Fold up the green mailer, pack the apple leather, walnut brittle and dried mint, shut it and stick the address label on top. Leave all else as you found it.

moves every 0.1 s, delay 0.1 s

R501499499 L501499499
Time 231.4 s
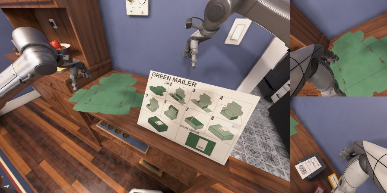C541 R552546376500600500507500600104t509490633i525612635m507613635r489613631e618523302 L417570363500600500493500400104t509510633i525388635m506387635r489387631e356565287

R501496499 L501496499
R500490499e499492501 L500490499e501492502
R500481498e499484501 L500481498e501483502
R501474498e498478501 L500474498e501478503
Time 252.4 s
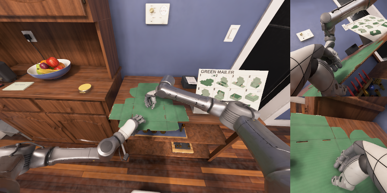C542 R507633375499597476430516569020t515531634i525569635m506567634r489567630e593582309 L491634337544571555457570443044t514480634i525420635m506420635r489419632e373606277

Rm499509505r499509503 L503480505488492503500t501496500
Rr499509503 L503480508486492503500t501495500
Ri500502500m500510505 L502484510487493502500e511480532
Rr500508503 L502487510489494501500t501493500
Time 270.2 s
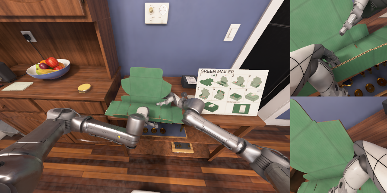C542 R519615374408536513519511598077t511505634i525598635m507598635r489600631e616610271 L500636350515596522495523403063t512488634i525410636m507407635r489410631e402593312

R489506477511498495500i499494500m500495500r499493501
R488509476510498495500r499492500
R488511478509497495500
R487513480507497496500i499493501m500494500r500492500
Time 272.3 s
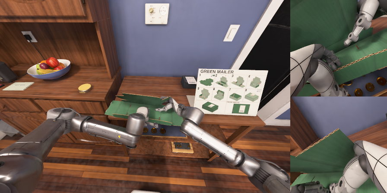C542 R518619367412545517517496598051t513517634i525584636m507583635r489594631e614617265 L500636350515596522495523403060t512488634i525410636m506413635r489410631e402593313

R502495519487500500500t500499500i500498500m500498500r500496500 Lm501496505
R502499518487500500500i500499500m500499500r500493500 Lm501495505
R501508514488500501500t501517497i500491498m500497499r500490500
R501516511488500501500t500499500i500499500m500499500r500498500 Lm501494505
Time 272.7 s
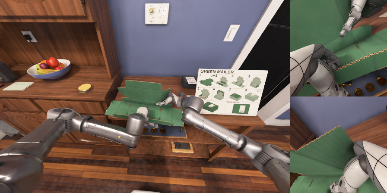C542 R519617374412546509517513598047t513518634i525581636m507581635r489591631e617605276 L500636350515596522495523403061t512488634i525410636m506413635r489410631e402593313

R501520510487500500500t500500501r500499500 Lm501493505
R502518510488500498500t499495501r500496500 Lm501493504
R506514511490500493500 Lm501493504
R510509511492500489500e493469530 Lm501492505
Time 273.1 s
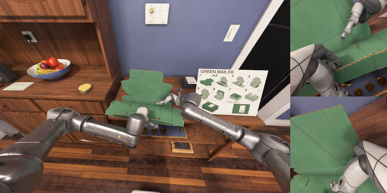C542 R520622378411545502516528595043t514521634i525580635m507580635r489587631e617599282 L500636350515596522495523403061t512488634i525410636m506412635r489410631e402593313

R512506512492499487500e491468531 Lm501492505
R511505510494499488500e488475528
R506504506496500493500 Lm501491505
hold
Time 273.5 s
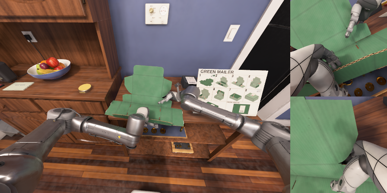C542 R524626383418556495520536591042t514522634i525580636m507580635r489581631e618589290 L500636350515596522495523403061t512488634i525410636m507411634r489410631e402593313

R500502500500500499500
Lm501491505
R504503499499499498500t500502500i500497500m500498500r500497500
R514504497498496494500t501505500i500495500m500495500r500495500 Lm501490505
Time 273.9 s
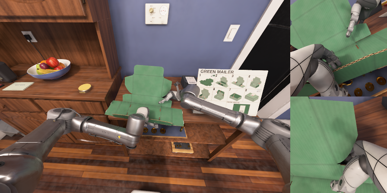C542 R525626384420560494521537590042t514522634i525580636m507580635r489581631e617587290 L500636350515597522496523403061t512488634i525410636m507411634r489410631e402593313

R524504496497494490500i500495500r500495500
R529505495496493489500t500506499i500496499m500499500
R530505495497494490500t500499500i500499500m500499500r500499500
R532506494497495492500t500501500i500498500r500499500
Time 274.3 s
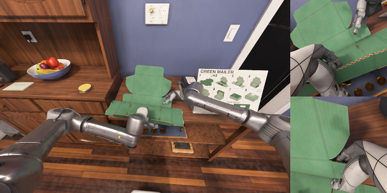C542 R534627382428568487519538590033t515527634i525575635m506576635r489576631e621580291 L500636350515597522496522403062t512488634i525410636m507411634r489410631e402593313

R525503488499496495500t500509498i500494499m500496499
R506495476503498497500t500500501i500501500m500499500
R488490466507500497500i500502500
R479491465511500497500i500504501
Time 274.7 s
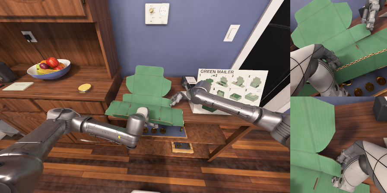C542 R543627376434573483518537591025t516532633i525572635m506574635r489575631e627576286 L500636350515597522496522403061t512488634i525410636m506411634r489410631e402593313

R475496471514500497500t500498500e496520495
R471499480516499498500i500499500e488528499 Lm501490505
R467499491517499498500e480534505
R465501503517499497500i500497499e471537512
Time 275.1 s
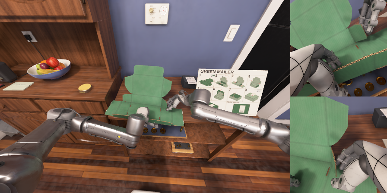C542 R534624366438578498519517597033t515527634i525577636m506575635r489575631e629583280 L500636350515597522496522403062t512488634i525410636m506411634r489410631e402593313

R475502508515500498500e474529511
R503502502509500499500i501498500
R528502496503500500500
R540504498499500501500
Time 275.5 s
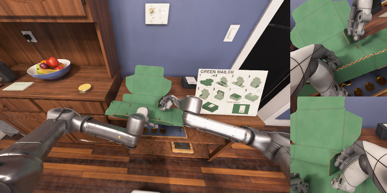C542 R527623367441579514519497598032t515527634i525574635m506575635r489575631e624593279 L500636350515596522496522403061t512488634i525410636m507411634r489410631e403593313

R540505499
R538500492502500500500i499501500 Lm501490505
R531496478507500499500
R515498463509500498500e512506471
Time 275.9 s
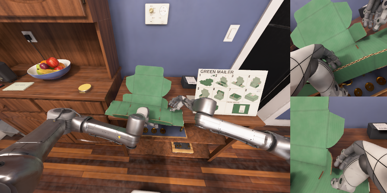C542 R543623365440579514519497598031t515527634i525574636m506575635r489575631e634587269 L500636350515597522496522403062t512488634i525410636m506411634r489410631e402593313

R500501455509500498500
R492503452508500498500
R491506453508500499500
R489511456507499499500
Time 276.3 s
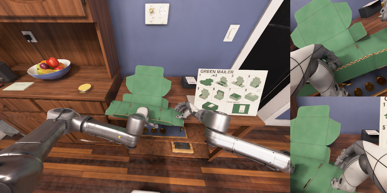C542 R546621349443578525519483597032t515527634i524575636m506575635r489575631e639592253 L500636350515597522495522403062t512488634i525410636m506411634r489410631e402593313

R483515467505499499500
R471516487503500500500e477531511
R466511510500500500500
R476502530497499500500
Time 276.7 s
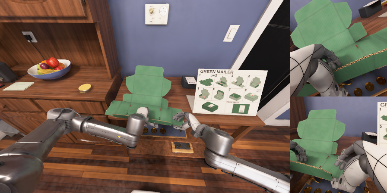C542 R541625336444577531519475595032t515527634i524575636m506575635r489575631e635604243 L500636350515597522496522403062t512488634i525410636m506410634r489410631e402593314

R489496539494499501500
R494495539492500502500
R489496534490500502500
R482498528488500502500e483482551 Lm502489505
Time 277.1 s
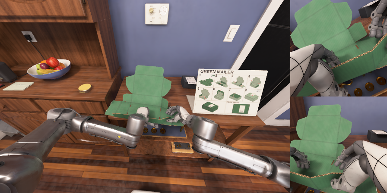C542 R533625349443578525519482597034t514525634i524575636m506575635r489575631e629604259 L500636350515597522496523403062t512488634i525410636m506411635r489410631e402593313

R476499521487500502500t501503500e480484549
R469499512487501502500e475490545
R477499504490501501500t501503500e480492534
R504500498494500500500
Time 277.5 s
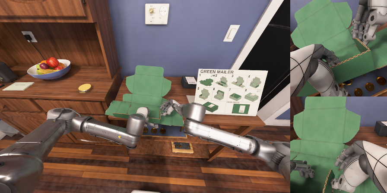C542 R525624358440579513519498598033t514525634i524575636m506575635r489575631e623598276 L500636350515597522496523403062t512488634i525410636m507411635r489410631e402593313

R530502493499500500500 L501518499494502500500
R539503486504500500500
R531504484506500499500t500499500
R516503490 Lm501489505
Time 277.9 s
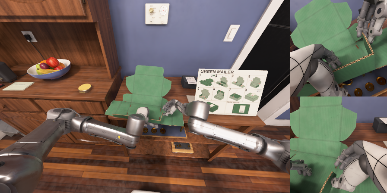C542 R530623355439579510519503598031t515528634i524575636m506575635r489575631e629595271 L500636350515596522495523403062t512488634i525410636m507411635r489410631e402593313

R504503497
Rt500499500
hold
Lm500489505
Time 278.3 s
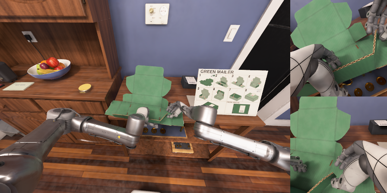C542 R535624353440579512519499598032t515527634i524575636m506575635r489575631e632595266 L500636350515596522495523403062t512488634i525410636m507411635r489410631e402593313

hold
R500504501
R500505501
hold
hold
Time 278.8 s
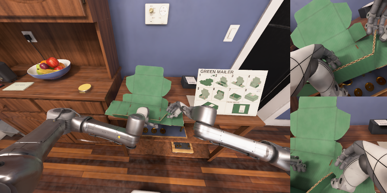C542 R535624353440579512519499598032t515526634i524575636m506575635r489575631e632595266 L500636350515596522495523403062t512488634i525410636m506411635r489410631e402593313

R503502498
R516500486501502502500t499497500i500504500m500504500r500504500
R531498473502505504500t499493500i500507500m500507500r500507500e520492467 Lm501488505
R538498465503509508500t498490500i500510500m500510500r500510500e521497451
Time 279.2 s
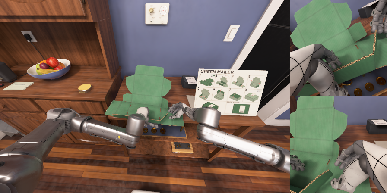C542 R539624349439578514521499598035t514525634i524577636m507577635r489577631e634594262 L500636350515596522495523403061t512488634i525410636m506411635r489410631e402593313

R538500465504512510500 Lm501488504
R536507466505514512500
R535513468505515513500
R534522471505515513500
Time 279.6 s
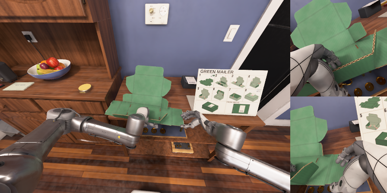C542 R554623336432567530538497592053t513516634i524585636m507585635r489586631e641596236 L500636350515596522495523403062t512488634i525410636m506410634r489410631e402593313

R531530475505515513500
R518542486505514511500
R503550498504512509500e447558475
R484547508502508506500e450553501 Lm502490505
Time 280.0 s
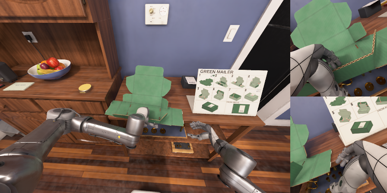C542 R564635329430553548556499583053t513516634i524585636m507585635r489586631e631610206 L500636350515597522495523403062t512488634i525410636m506409634r489410631e402593314

R471537512e459542520
R464522512e470532529
R466508510e479522531 L501518500
R479494505e494509528
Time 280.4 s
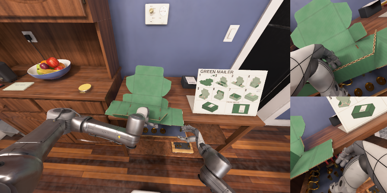C542 R553647333431550552560500580053t513516634i524585636m507585635r489586631e613628205 L500636350515596522495523403062t512488634i525410636m507411634r489410631e402593314

R492484502e507499525
R499478500499500499500e517492528 Lm501489505
R499474501498499497500e521489533
R496469501498497497500e524485538
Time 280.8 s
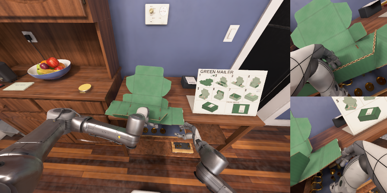C542 R549640334431551552560500580053t513516634i524585636m507585635r489586631e613629210 L500636350515596522495523403062t512488634i525410636m507410635r489410631e402593314

R491464502499494499500i501500500
R485463504500490500500
R479464507500486500500
R472470512500486500500
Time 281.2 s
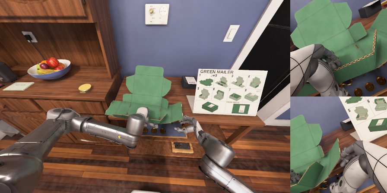C542 R545625335427553544552500586053t513516634i525585635m507585635r489586631e622622221 L500636350515596522495523403062t512488634i525410636m507410635r489410631e402593314

R468477518499487499500e509480567
R465483523498488494500e503477577 Lm501490505
R464486526496489490500i500501500
R460492521497493492500
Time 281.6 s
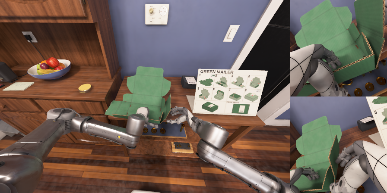C542 R531615342424557530536499593053t513516634i525585635m507585635r489586631e627615244 L500636350515596522495523403062t512488634i525410636m506410635r489410631e402593313

R458497514
R471501506i501501500
R490501501
R512504497e511490499
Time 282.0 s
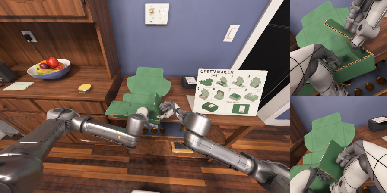C542 R519613347426562526532500595054t513516634i525586635m507585635r489586631e618615263 L500636350515596522495523403062t512488634i525410636m506411635r489410631e402593313

R528505494
R537506493i500499500
R536505493
R523504496
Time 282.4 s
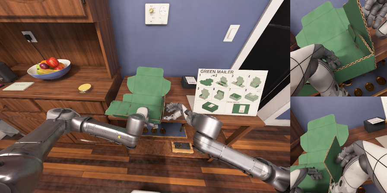C542 R530614345425561525532500595054t513516634i526587635m507585635r489586631e626610256 L500636350515596522495523403062t512488634i525410636m506410635r489410631e402593313

Ri500499500
hold
Ri499499500
hold
hold
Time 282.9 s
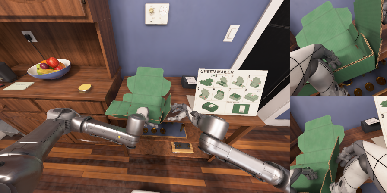C542 R534614344425561525532500595054t513516634i525586635m507585635r489586631e630607250 L500636350515596522495523403062t512488634i525410636m507410635r489410631e402593313

R505503502500499500500 L506515501494500500500
R511503505500498500500 L512513501494499500500
R517502508500496500500 L518513502494498500500
R519502508500495500500 L520513502494497500500
